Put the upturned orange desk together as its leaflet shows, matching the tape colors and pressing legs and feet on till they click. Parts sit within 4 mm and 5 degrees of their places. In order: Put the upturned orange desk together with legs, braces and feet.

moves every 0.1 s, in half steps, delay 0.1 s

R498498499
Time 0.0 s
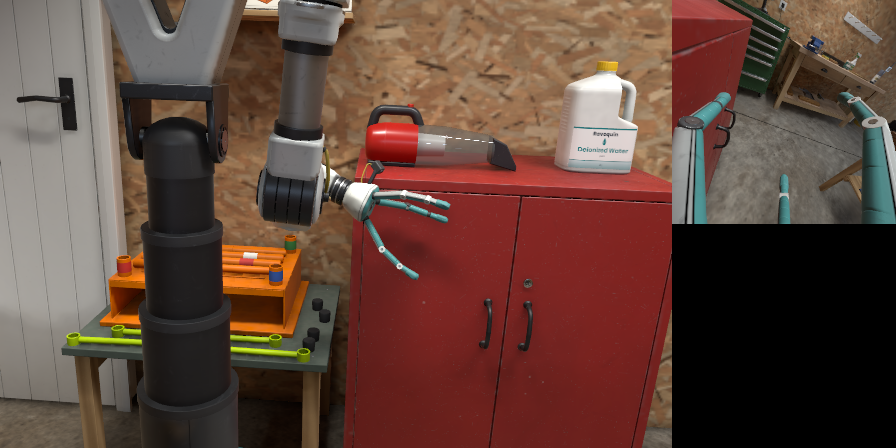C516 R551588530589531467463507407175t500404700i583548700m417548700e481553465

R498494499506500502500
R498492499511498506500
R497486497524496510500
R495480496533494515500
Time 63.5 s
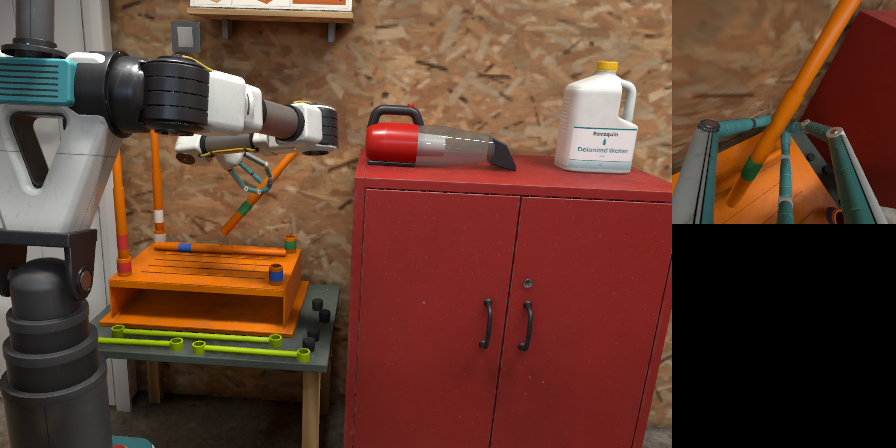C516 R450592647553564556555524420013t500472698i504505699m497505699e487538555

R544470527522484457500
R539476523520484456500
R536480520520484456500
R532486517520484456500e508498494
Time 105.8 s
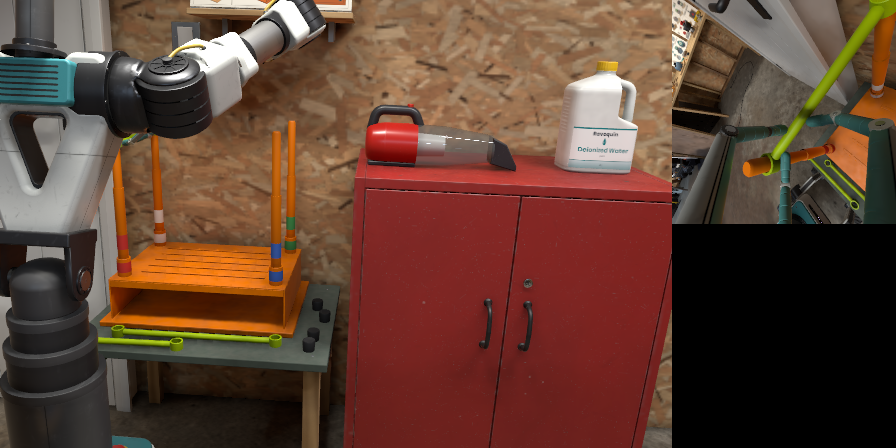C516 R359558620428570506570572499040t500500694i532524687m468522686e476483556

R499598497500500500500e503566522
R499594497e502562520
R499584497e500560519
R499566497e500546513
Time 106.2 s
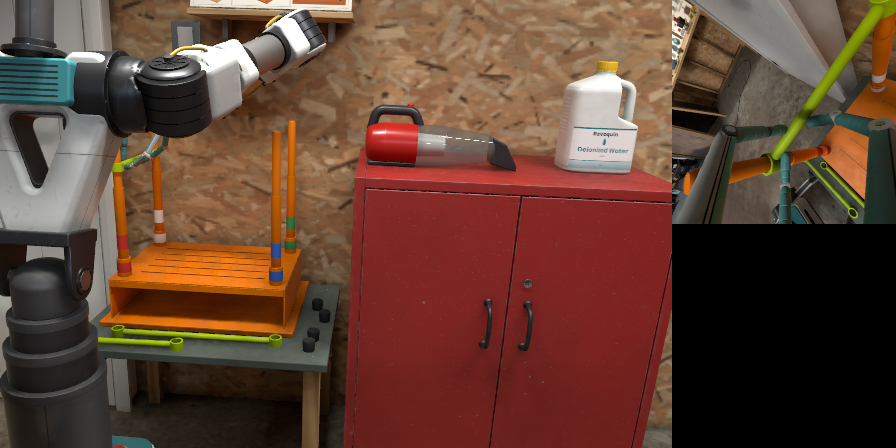C516 R359573620428569505570572499040t500500694i532524687m468522686e476492559

R499546497e499536510
R499528497e500524506
R499518497e501518504
Re499512504
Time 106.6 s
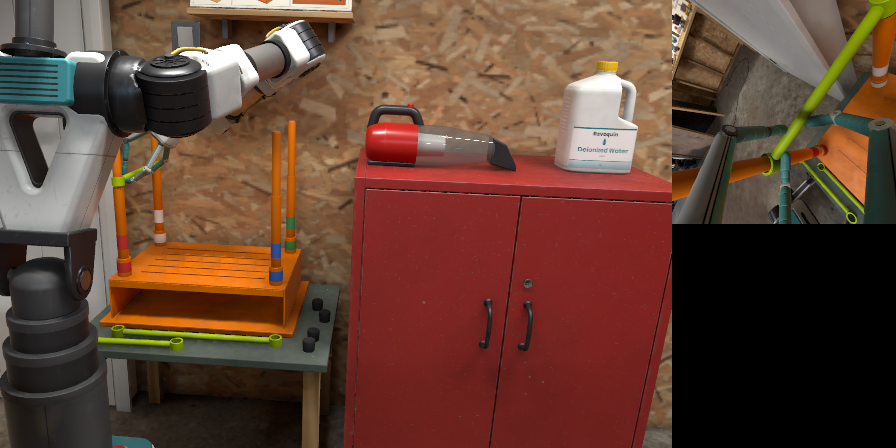C516 R359581619428569505569572499040t500500694i532524687m468522686e476498561

hold
hold
hold
hold
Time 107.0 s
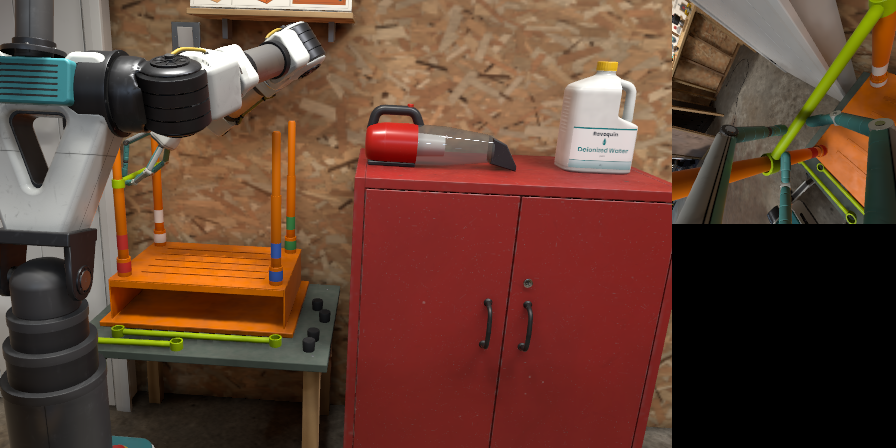C516 R359582619428569506570572499040t500500694i532524687m468522686e476498561

hold
R501500498t500484502i497493499m503495499
Rt500468504i489488497m511490497
R503502499t500478502i482485494m518488494
R503502499t500494499i482487493m518489494
R501502498t500505497m510494497
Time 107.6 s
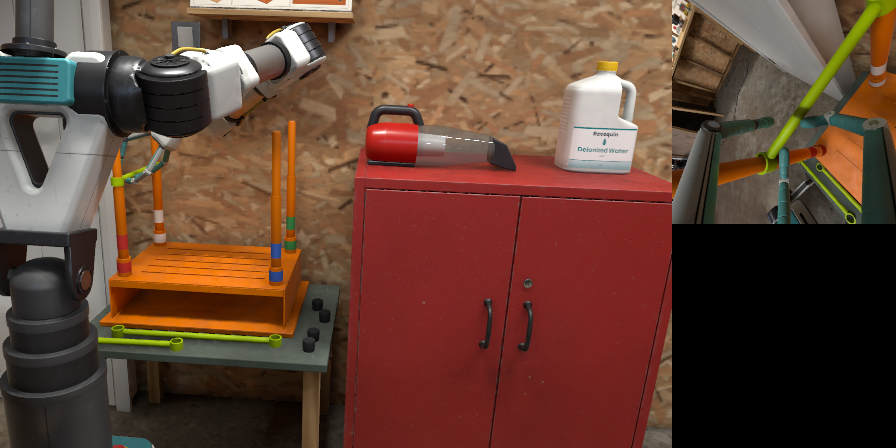C516 R360582620428570506570572499040t500474698i523516684m478513683e476499561

R503502497t500502498i496496497m503498498
R508494496500500500500t500499498i501498498m499500498
R518484495t500497499i503500502m497501502
R529472495t500496499i504501503m495502503
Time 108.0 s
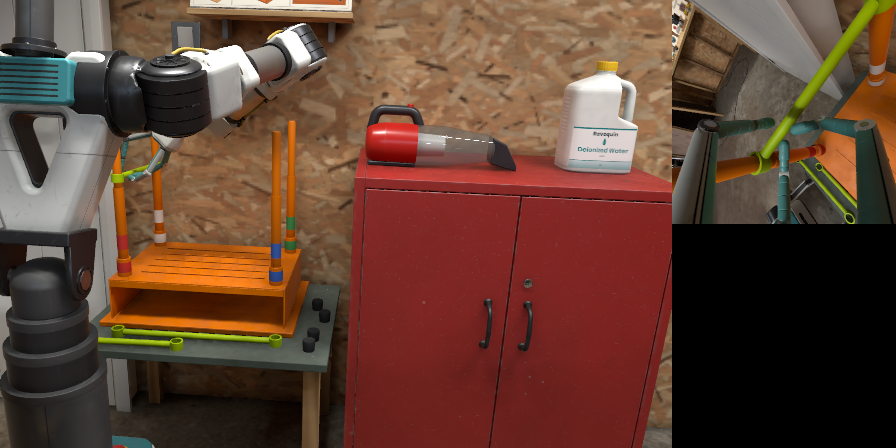C516 R360583619428569506569572499023t500477694i513509679m487508679e477499561

R538464493501502503500t500496499i504502503m495503503
R537462491503510505500t500497500i503502502
R531462489506516508500t500489496i514508504m486508504
R519466487509526511500t500492501i509505503m492505503
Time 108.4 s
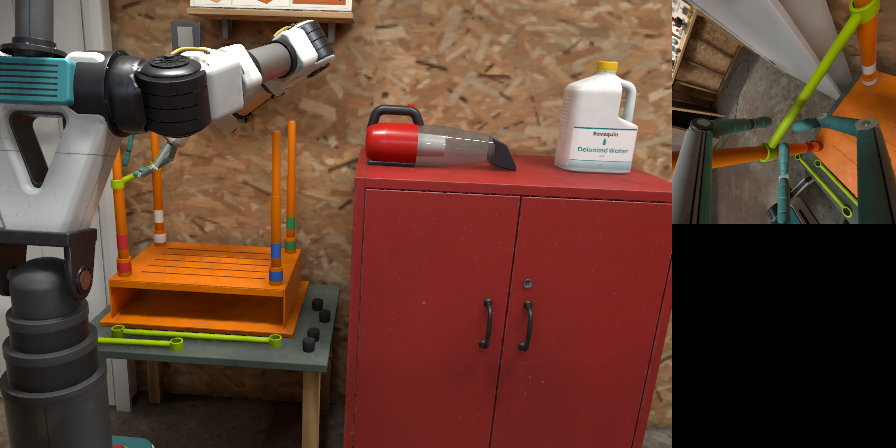C516 R366578619428569507569573498034t500473693i518511683m481511682e482497557

R508474482512534516500t500499500i501500499m499500500
R506486475511540518500t500498495i505503501m495503501
R508500467510542520500
R517522459508544521500
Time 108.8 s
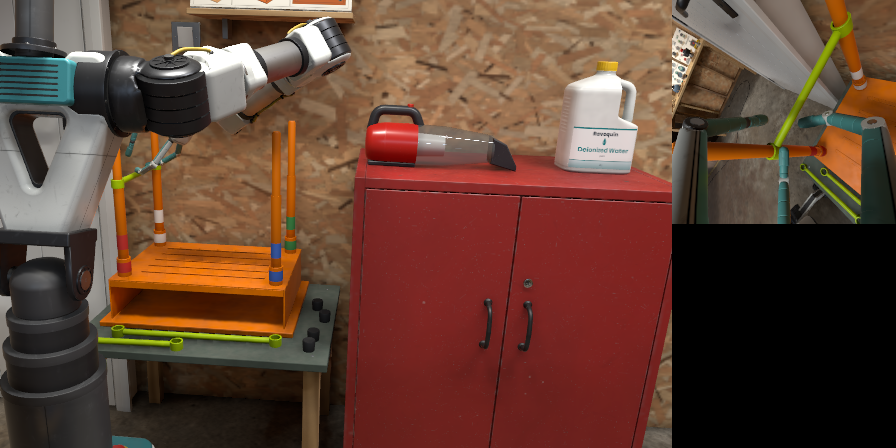C516 R368574618425564520563577492048t500467693i525515684m475515684e490496551

R525544449507544523500i502501500
R534566439503544524500
R541582431503544524500e567622454
R546592429501544523500e563640449
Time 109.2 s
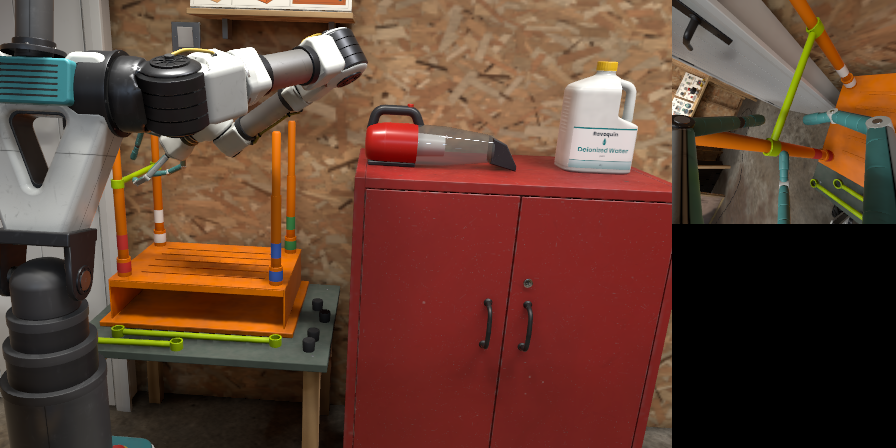C516 R372579612426552542549585481061t500463686i532519686m468519686e499503546

R547600425500544521500e556654442
R545600426498544520500e545658437
R539600424497544516500e530652438
R532600426494544513500e514648442
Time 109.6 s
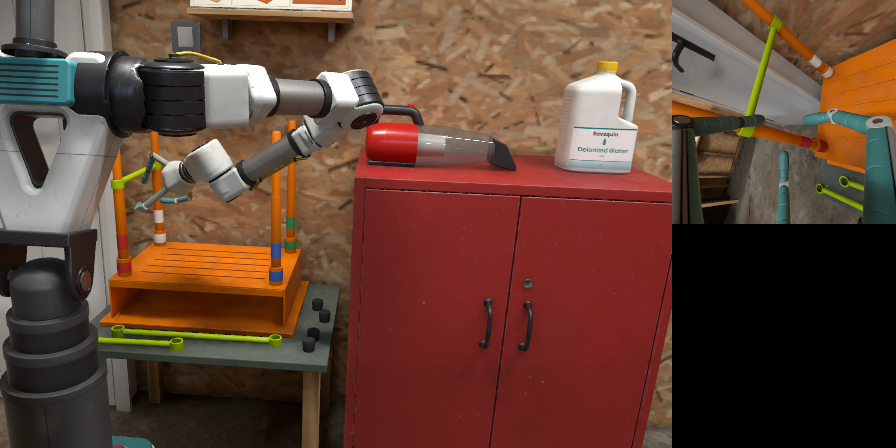C516 R379594602432544559533590471061t500463686i532519686m468519686e507524539

R526598424491544508500e498632455
R519600426487544502500
R513598426486544498500
R507598427481544494500
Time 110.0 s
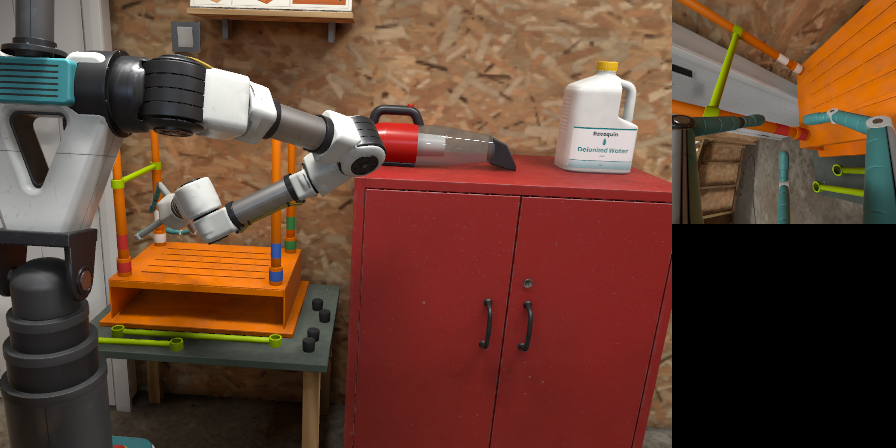C516 R385609592445544571520590460061t500463686i532519686m468519686e508546532

R500598427478542489500
R496598427476542488500e428598515
R495598429475542486500e420598512
R495598429475542486500e417598505
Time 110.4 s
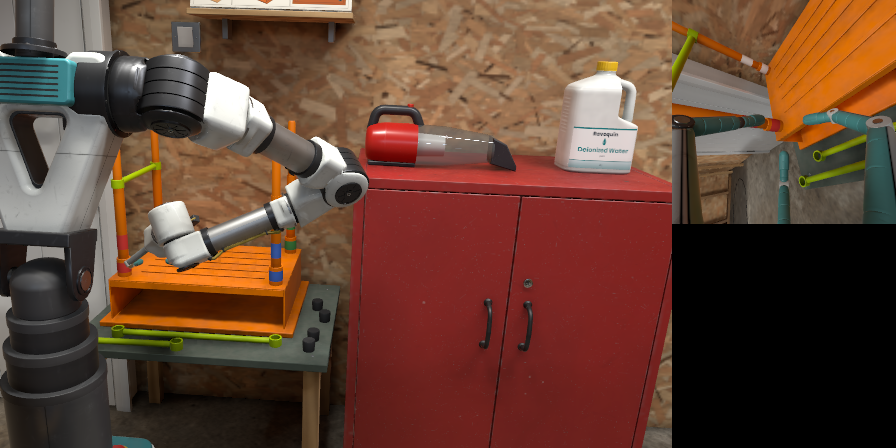C516 R387624583461552576514585449061t500463686i532519686m468519686e499562533

R495598429473542485500e415596496
R495598429473542485500e416594488
R494598433473540485500e418588480
R495592442477536486500e430574478
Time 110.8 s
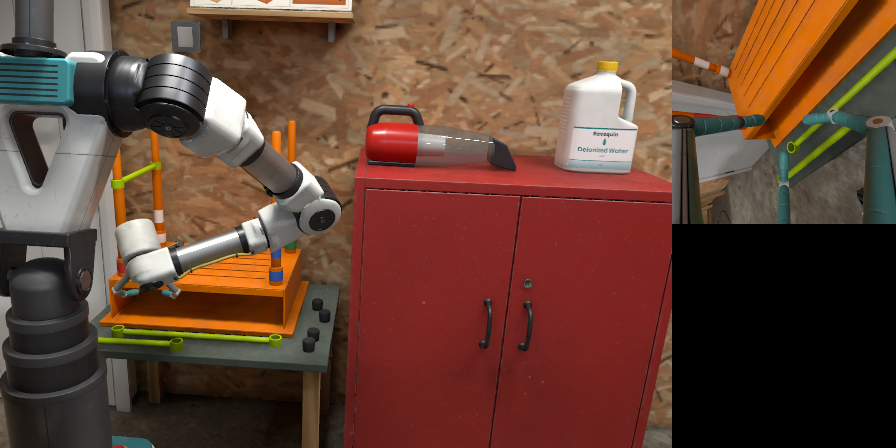C516 R389642571485566574505575434061t500463686i532519686m468519686e486577533

R497582457482528490500
R499570477489518494500
R499556496495510496500
R499536502
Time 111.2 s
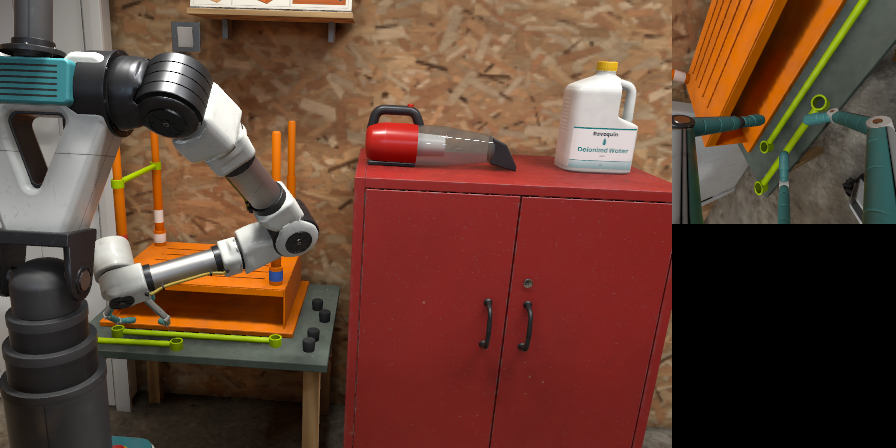C516 R389655563500573568498568427061t500463686i532519686m468519686e476587530

hold
hold
hold
R498500499
